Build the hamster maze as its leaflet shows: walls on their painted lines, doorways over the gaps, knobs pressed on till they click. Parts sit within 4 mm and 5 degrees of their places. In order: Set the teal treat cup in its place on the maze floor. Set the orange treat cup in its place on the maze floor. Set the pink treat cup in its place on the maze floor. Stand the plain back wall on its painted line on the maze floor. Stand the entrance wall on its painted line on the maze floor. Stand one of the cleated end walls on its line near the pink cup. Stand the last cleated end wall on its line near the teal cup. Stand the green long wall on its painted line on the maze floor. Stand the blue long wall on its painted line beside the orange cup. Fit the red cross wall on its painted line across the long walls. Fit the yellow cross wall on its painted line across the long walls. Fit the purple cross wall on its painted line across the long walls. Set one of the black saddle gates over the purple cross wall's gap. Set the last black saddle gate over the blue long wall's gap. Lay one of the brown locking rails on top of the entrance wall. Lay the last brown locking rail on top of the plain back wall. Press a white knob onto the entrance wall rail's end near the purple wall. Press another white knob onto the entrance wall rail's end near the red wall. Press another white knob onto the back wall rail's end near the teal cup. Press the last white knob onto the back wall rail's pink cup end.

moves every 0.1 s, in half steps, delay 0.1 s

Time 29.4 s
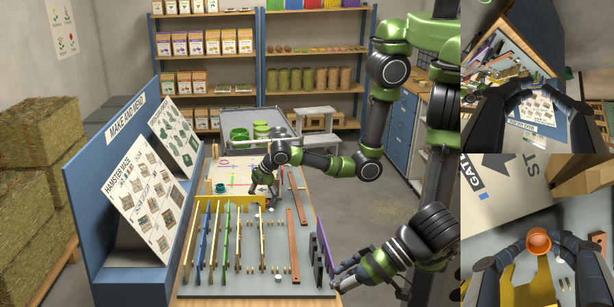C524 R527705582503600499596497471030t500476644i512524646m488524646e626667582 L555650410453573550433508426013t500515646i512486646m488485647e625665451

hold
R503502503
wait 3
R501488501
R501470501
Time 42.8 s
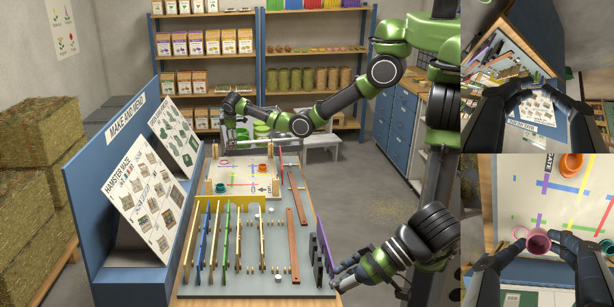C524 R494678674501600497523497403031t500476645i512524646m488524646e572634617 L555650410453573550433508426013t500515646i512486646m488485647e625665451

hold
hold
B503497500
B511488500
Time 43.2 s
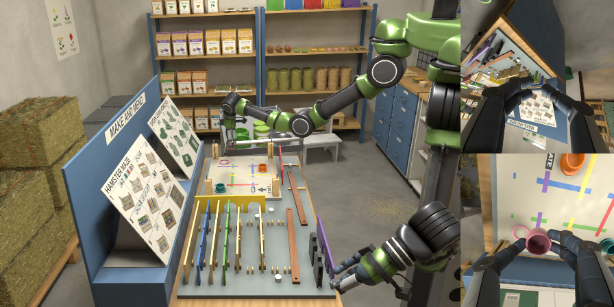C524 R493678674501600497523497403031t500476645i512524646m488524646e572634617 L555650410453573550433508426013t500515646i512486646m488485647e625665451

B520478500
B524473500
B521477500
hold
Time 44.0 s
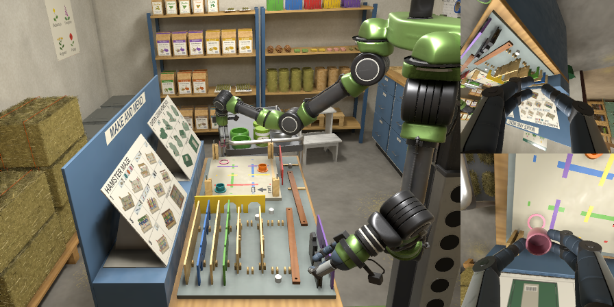C524 R485677684500600497523497403031t500476645i512524646m488524646e563635627 L547650419453573550433508426013t500515646i512486646m488485647e615665462

hold
hold
hold
R506496497
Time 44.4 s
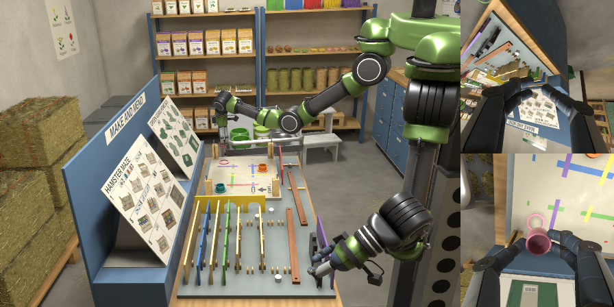C524 R483679685501600497523497403031t500476645i512524646m488524646e563633627 L545650421454573550433508426013t500515646i512486646m488485647e615665461

hold
hold
hold
R500510503
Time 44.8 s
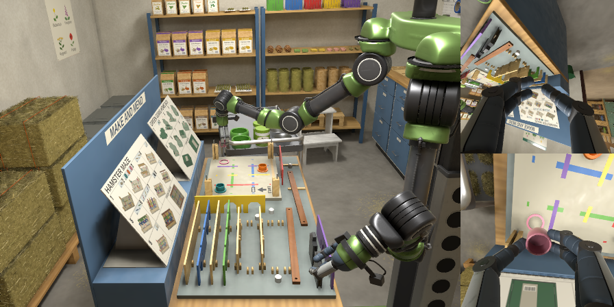C524 R484678684501600497523497403031t500476645i512524646m488524646e563634627 L546650420453573550433508426013t500515646i512486646m488485647e616665461

R498522507
R501544507
R503560503
R504572499
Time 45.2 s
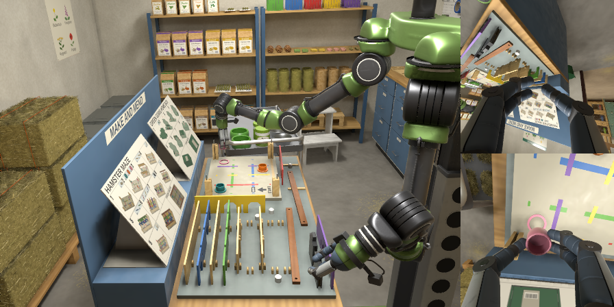C524 R484683685501600497523497403031t500476645i512524646m488524646e563633628 L546650420453573550433508426013t500515646i512486646m488485647e615665461

R504572499
R501558499
R501540499
R501520499
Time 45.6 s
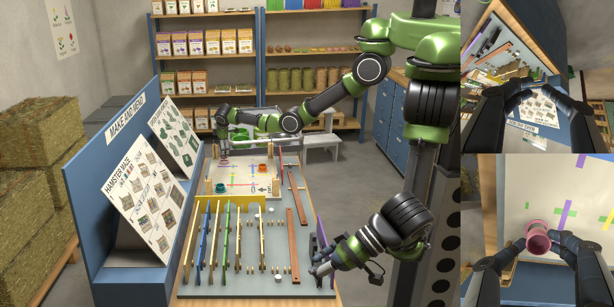C524 R484695685501600497523497403031t500476645i512524646m488524646e563634628 L546650420453573550433508426013t500515646i512486646m488485647e615665461

R503508500
R503502500
hold
hold
hold
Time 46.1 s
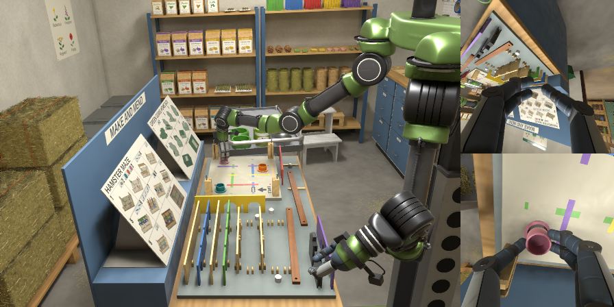C524 R484697685501600497523497403031t500476645i512524646m488524646e563634628 L546650420453573550433508426013t500515646i512486646m488485647e615665462

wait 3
R503506500496500498500
R503514500493500498500
R503520500493500498500
R504520499
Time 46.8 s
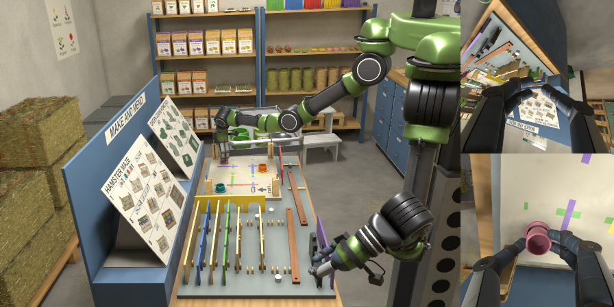C524 R484700685502600494523494403031t500476645i512524646m488524646e562632629 L546650420453573550433508426013t500515646i512486646m488485647e615665462

R503512500
R504506499
hold
hold
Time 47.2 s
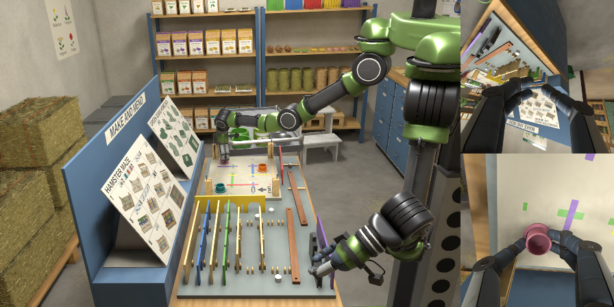C524 R484701685502600493523493403031t500476645i512524646m488524646e562631629 L546650420453573550433508426013t500515646i512486646m488485647e615665462

hold
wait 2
R503498500t500505499i500496500m500495499
Rt500501500i500499500m500499500
Rt500498500i500501500m500502500
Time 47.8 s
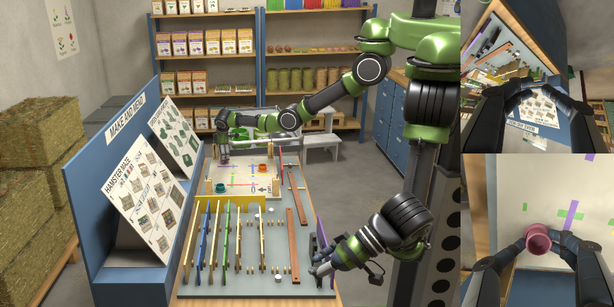C524 R484701685502600494523493403031t500476645i512524647m488525647e562631629 L546650420453573550433508426013t500515646i512486646m488485647e615665462

Rt500497500i500503500m500503500
Rt500496500i500504500m500504500
R501494499t500492500i500508500m500507500
R501486499t500492500m500507500
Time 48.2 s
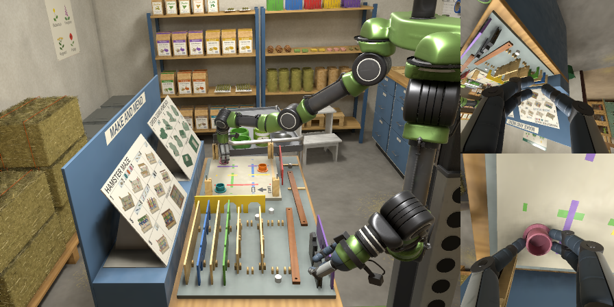C524 R484701685502600493523493403038t500472645i512528647m488528647e562631629 L546650420453573550433508426013t500515646i512486646m488485647e615665462

R501478499m500505500
R503464500
R503452500
R503452500
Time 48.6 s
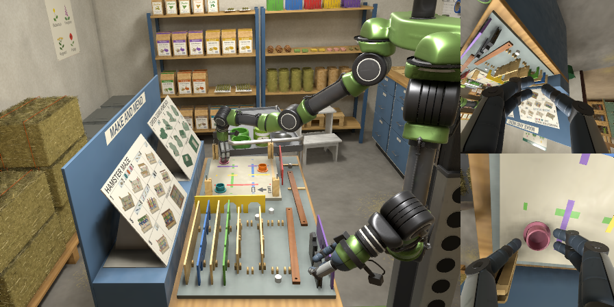C524 R484697685502600493523493403051t500466645i512533647m488534647e562632629 L546650420453573550433508426013t500515646i512486646m488485647e615665461

R503464500
R501480499
hold
R501496499
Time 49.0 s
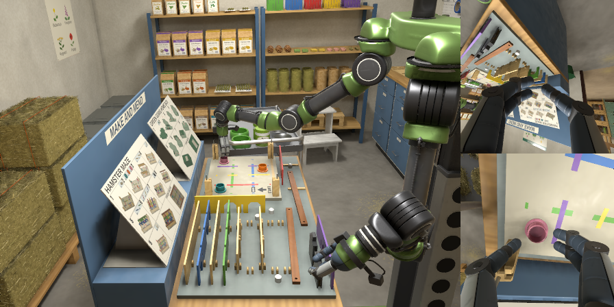C524 R484692685502600493523493403051t500465645i512534647m488534647e562632629 L546650420453573550433508426013t500515646i512486646m488485647e615665461

hold
hold
R503484500t500508500i500492500m500491500
R503466500t500511500i500488500m500488500
R503434497t500511500i500488500m500488500
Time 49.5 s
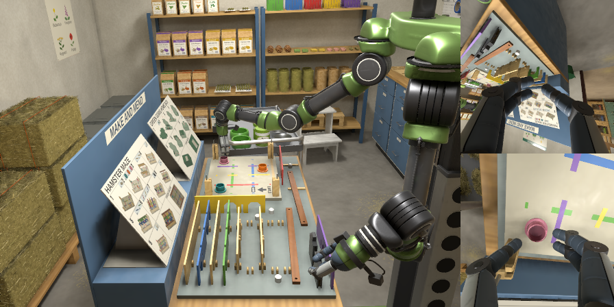C524 R484690685502600493523493403044t500469645i512531647m488530647e562632629 L546650420453573550433508426013t500515646i512486646m488485647e615665461

R500410492500498500500t500511500i500488500m500487500
R497404470500494500500t500501500i500499500m500498500
R495416445500488500500t500504499i500496499m500496499
R489444406500478500500t500504501i500495500m500496500
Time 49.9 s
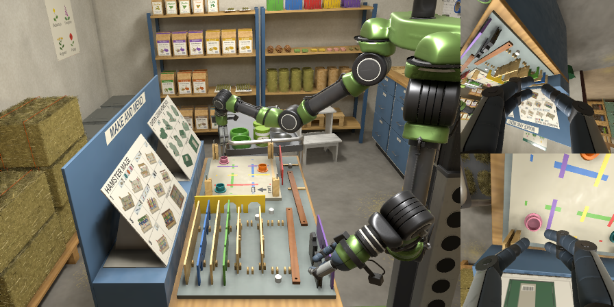C524 R483676682502600494525493403024t500478645i512520647m488519647e562632628 L546650420453573550433508426013t500515646i512486646m488485647e615665462

R482470376500470500500t500504501i500495500m500495500
R479490355500464500500t500504500i500496500
R479496344500462500500m500498499
R479498341501462501500t500507497i500495498m500495498
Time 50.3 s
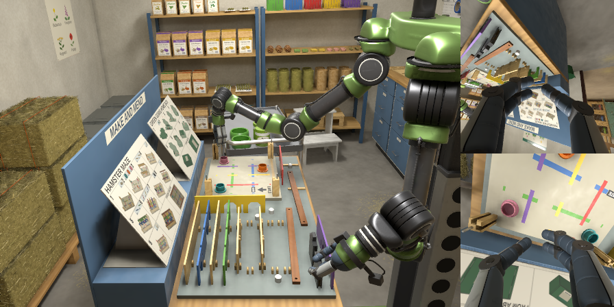C524 R480671661502600495542494409015t500483646i512515646m488515647e563638619 L546650420453573550433508426013t500515646i512486646m488485647e615665462

R478498339501462501500t500502499i500499499m500498499
R476500341501462501500t500505499i500496499m500496499
R476500341500462500500t500506498i500495499m500494499
R478500342500462500500t500507497i500494498m500494498
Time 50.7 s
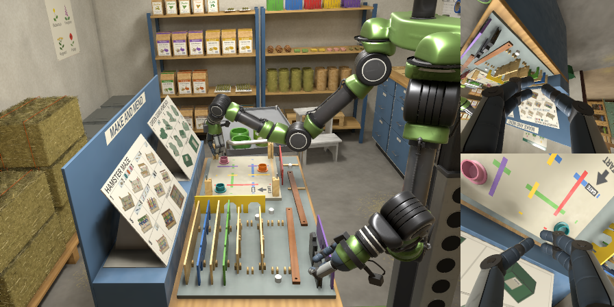C524 R476671632503600497562496422007t500487644i512512645m488511645e565644606 L546650420453573550433508426013t500515646i512486646m488485647e615665461

R478498342501462501500t500496502i500503502m500504502
R478498342501462501500i500505502m500506502
R476498341500462503500
R478500342500462503500
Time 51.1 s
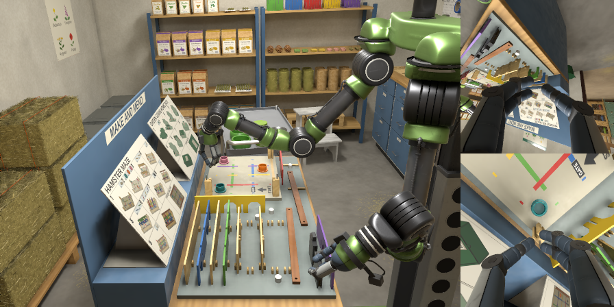C524 R472671604503600499579497438009t500486645i512513646m488512646e565645594 L546650420453573550433508426013t500515646i512486646m488485647e615665462

R478498342500462503500
R478498342500462503500m500501500
R478498342499460501500
R479500341499460501500
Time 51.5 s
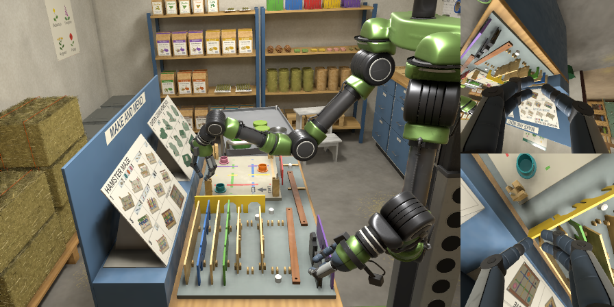C524 R468671575502600500591498458012t500485645i512514646m488514647e564643583 L546650420453573550433508426013t500515646i512486646m488485647e615665462

R478498342500462503500
R479498344500462503500
R480498351498464504500
R483504371497468503500
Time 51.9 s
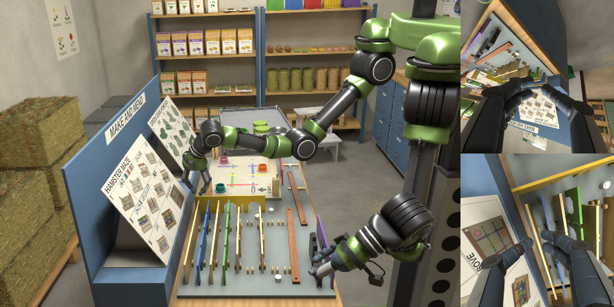C524 R464671543501600501599499484012t500485645i512514646m488514647e560636569 L546650420453573550433508426013t500515646i512486646m488485647e615665462

R487512399499474501500
R492530436499484501500
R495546466499492501500
R500548489
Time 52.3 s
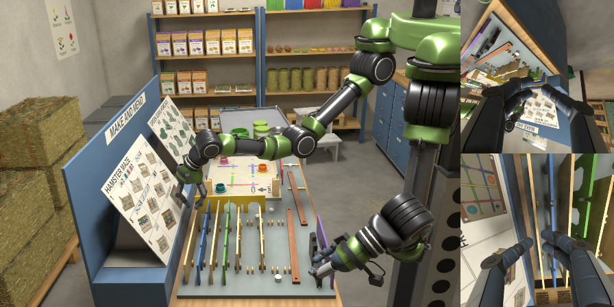C524 R461675529501600501600499496012t500485645i512514646m488514647e558631563 L546650420453573550433508426013t500515646i512486646m488485647e615665462

R501538499499498501500
R504522502
R503512503
hold
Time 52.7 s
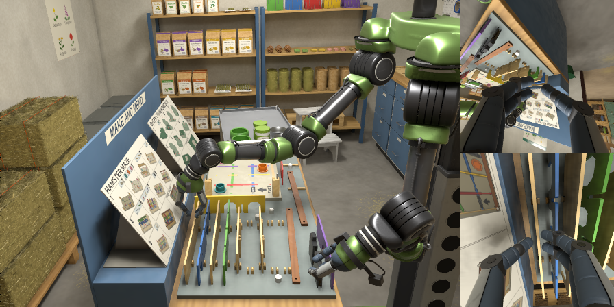C524 R461681529500600500600500497012t500485645i512514646m488514647e558631563 L546650420453573550433508426013t500515646i512486646m488485647e616665462

hold
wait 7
R504498504
hold
hold
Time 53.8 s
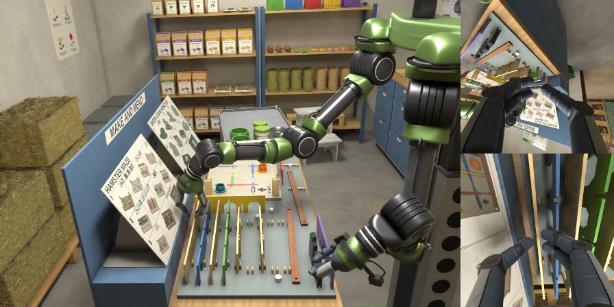C524 R461681529500600500600500497012t500485645i512514646m488514647e558632563 L546650420453573550433508426013t500515646i512486646m488485647e615665462

hold
R503506503
R503516503
R503534503
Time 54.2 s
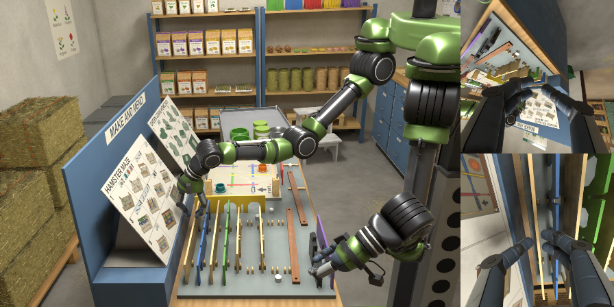C524 R462682529500600500600500497012t500485645i512514646m488514647e559632563 L546650420453573550433508426013t500515646i512486646m488485647e615665462

R503546503
R501544501
R501532501
R501516501
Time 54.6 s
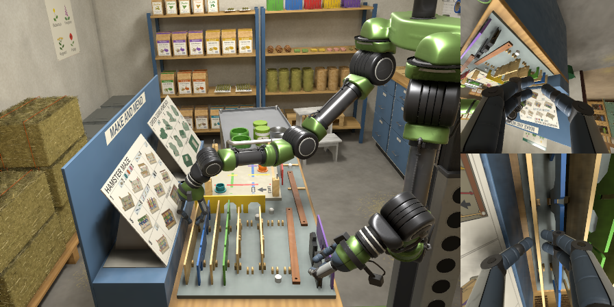C524 R461690529500600500600500497012t500485645i512514646m488514647e559632563 L546650420453573550433508426013t500515646i512486646m488485647e615665462

R503506503
hold
hold
hold
R504500502499500496500t500505500i500495500m500495500
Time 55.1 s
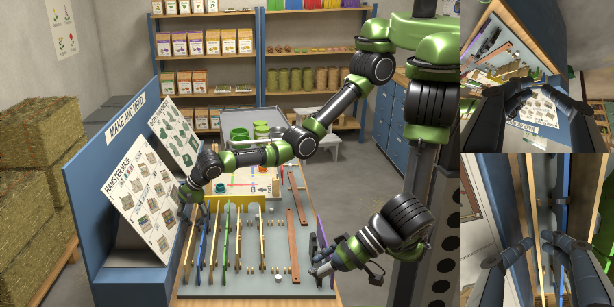C524 R461691529500600500600500497012t500485645i512514646m488514647e559632563 L546650420453573550433508426013t500515646i512486646m488485647e615665462

R504500502499500490500
R504500502499500484500t500505500i500495500m500495500
R507500502499500484500t500505500i500495500m500495500
R507500502500500489500t500501500i500499500m500495500
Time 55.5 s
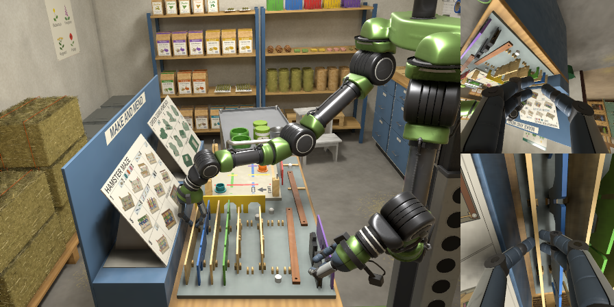C524 R462691529508600500600492497003t500489646i512510647m488510647e555627562 L546650420453573550433508426013t500515646i512486646m488485647e615665462

R506500503t500507496i500494497m500495497
Rt500521488i500484492m500484492
Rt500532478i500474485m500475485
Rt500534476i500472484m500473484
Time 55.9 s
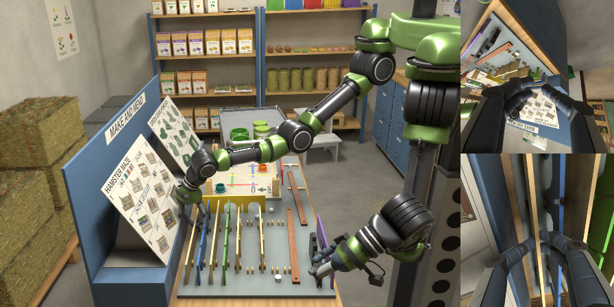C524 R462692529510599500599490497000t500491644i512509646m488509646e554626562 L546650420453573550433508426013t500515646i512486646m488485647e616665462

R503494503t500532478
R503484503
R504468502
R504442502
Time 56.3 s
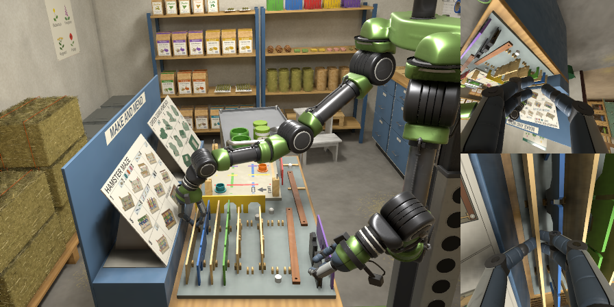C524 R462690529510599500599490497000t500492644i512508646m488508646e554626562 L546650420453573550433508426013t500515646i512486646m488485647e616665462

R504416502
R505396506
R510388510497500500500
R519388523
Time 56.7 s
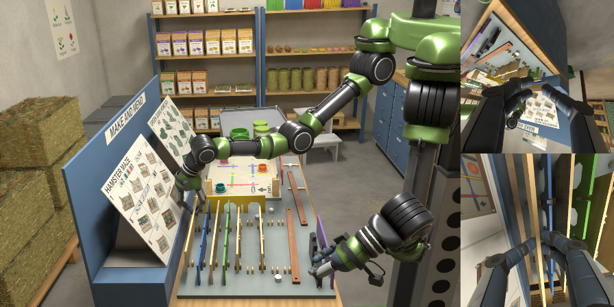C524 R463674529510600500599490497000t500492644i512508646m488508646e555627562 L546650420453573550433508426013t500515646i512486646m488485647e616665462

R527396532496500498500
R526418530496500498500
R518444522
R510470510
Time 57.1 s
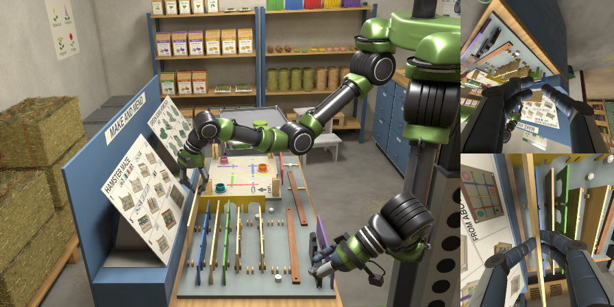C524 R467658534510599497599490497000t500492644i512508646m488508646e555629565 L546650420453573550433508426013t500515646i512486646m488485647e616665462

hold
hold
Rt500531479i500472483m500472483
hold
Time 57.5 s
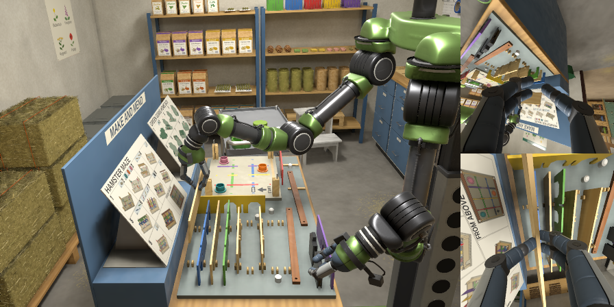C524 R467657534510599497599490497000t500492644i512508646m488508646e555628565 L546650420453573550433508426013t500515646i512486646m488485647e615665462

hold
B500495500
B500488500
B499479500
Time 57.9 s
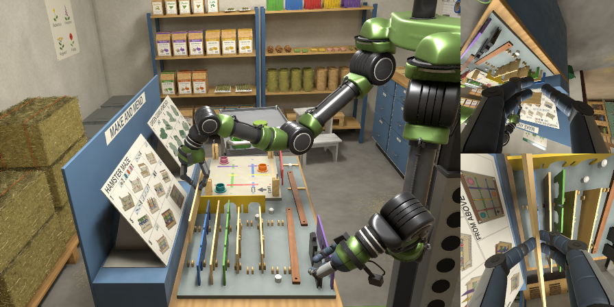C524 R467657535510599498599489497000t500492644i512508646m488508646e555628565 L546650420453573550433508426013t500515646i512486646m488485647e615665462

B499471500
B498462500
B498455500
B498449500
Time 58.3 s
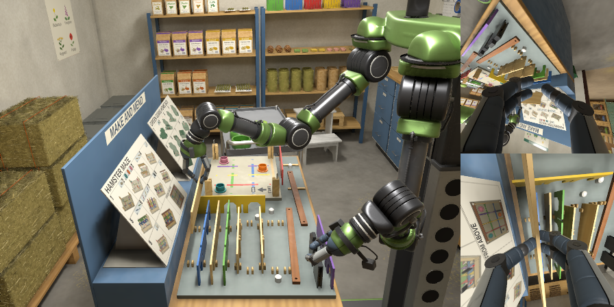C524 R467657549511599498599489497000t500492644i512508646m488508646e555629577 L546650435453573550433508426013t500515646i512486646m488485647e616665474

Rt500530480 B498443500
B498438500
B497435500
B497432500
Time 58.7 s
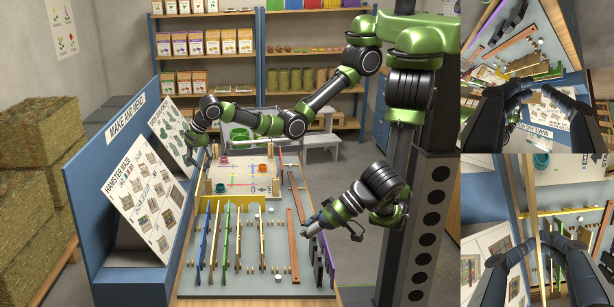C524 R468657574510599498599489497000t500492644i512508646m488508646e556629601 L547650460453573550433508426013t500515646i512486646m488485647e617665498

B497429500
B497428500
B497429500
B497431500
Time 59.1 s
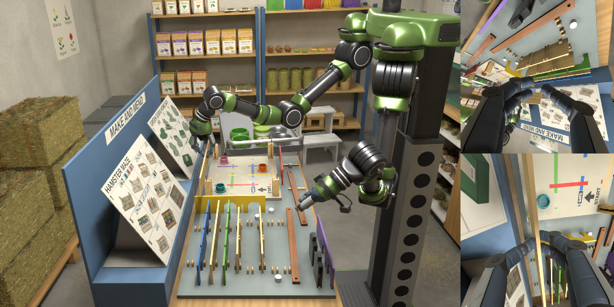C524 R470657609510599497599489497000t500492644i512508646m488508646e558628639 L549650494453573550433508426013t500515646i512486646m488485647e618665536

B498434500
B498437499
B498441499
B498446500
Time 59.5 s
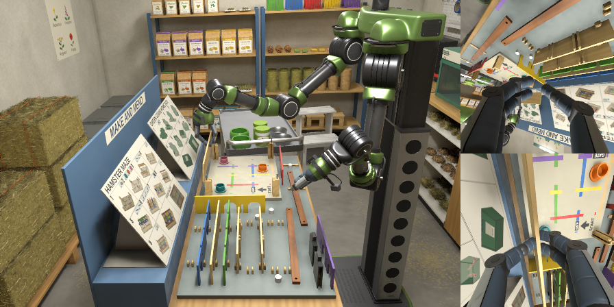C524 R470657636510599497599489497000t500492644i512508646m488508646e558628666 L549650522454573550433508426013t500515646i512486646m488485647e619665563

B498453500
B498460500
B498468500
B499476500
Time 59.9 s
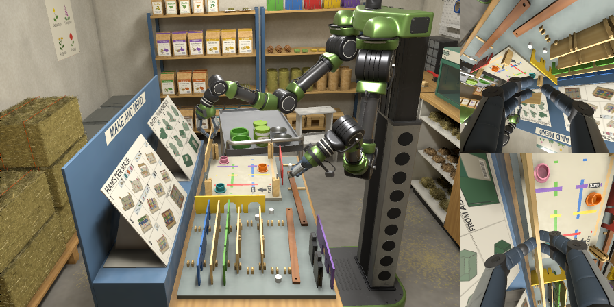C524 R471657653510599497599489497000t500492644i512508646m488508646e559628681 L550650539453573550433507426013t500515646i512486646m488485647e619665578

B499484500
B500492500
hold
hold
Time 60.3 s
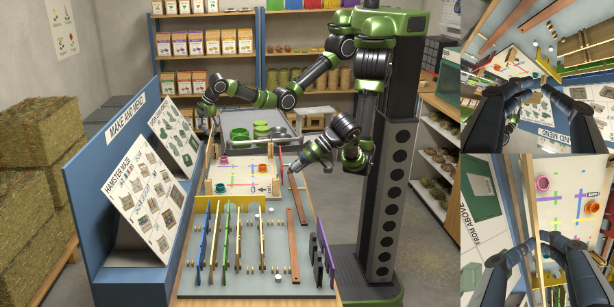C524 R471657659510599497599489497000t500492644i512508646m488508646e559628689 L550650544453573550433508426013t500515646i512486646m488485647e620665585

hold
Rt500530481m500471482
hold
hold
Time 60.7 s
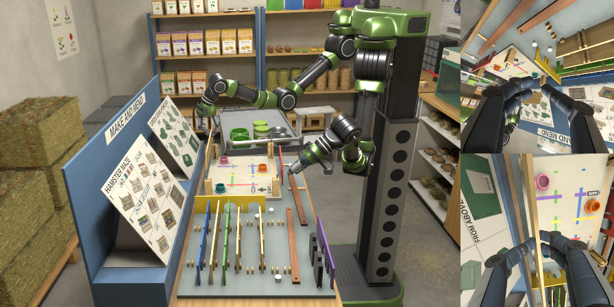C524 R471657658510599498599489497000t500492644i512508646m488508646e559628688 L550650543453573550433508426013t500515646i512486646m488485647e620665585

hold
hold
hold
hold
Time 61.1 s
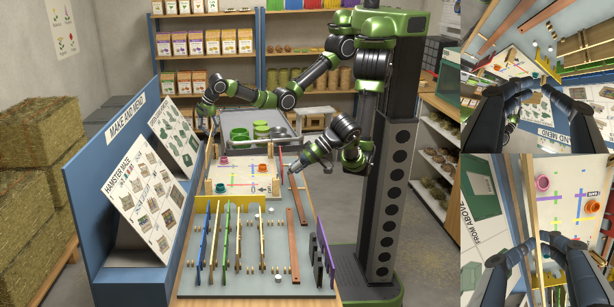C524 R471657658510599497599489497000t500492644i512508646m488508646e559628689 L550650544454573550433508426013t500515646i512486646m488485647e620665585

hold
R504490507
R504486510499500501500
R503496509
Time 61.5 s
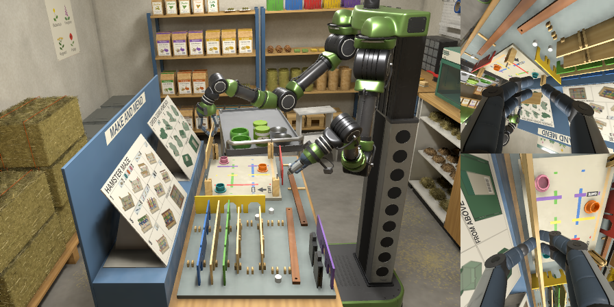C524 R471656658510599497599489497000t500492644i512508646m488508646e559628689 L550650544453573550433508426013t500515646i512486646m488485647e620665585

R503512506
R501522504
R503522503
R501514501
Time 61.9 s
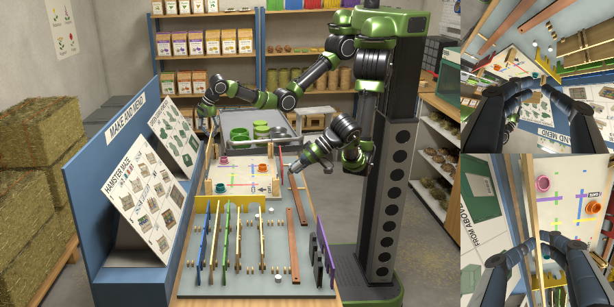C524 R471659659510599497599490497000t500492644i512508646m488508646e560630689 L550650544453573550433508426013t500515646i512486646m488485647e620665585

R501506501
hold
hold
R503498503t500529482i500472483
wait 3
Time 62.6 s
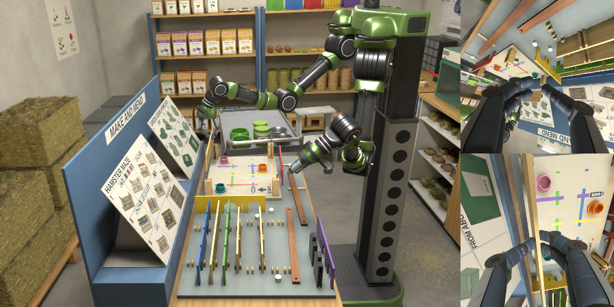C524 R471660659510599497599490497000t500492644i512508646m488508646e560630689 L550650544453573550433508426013t500515646i512486646m488485647e620665585

hold
R501508501500500494500
R501516501500500489500
R501522501499500487500
R501524501500500492500
R501522501
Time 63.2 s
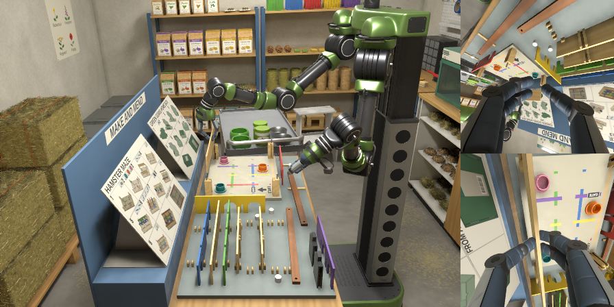C524 R471663659515599497599485497000t500492644i512508646m488508646e559628689 L550650544453573550433508426013t500515646i512486646m488485647e620665585

R501518501
R503516503
R503518503
R503516503
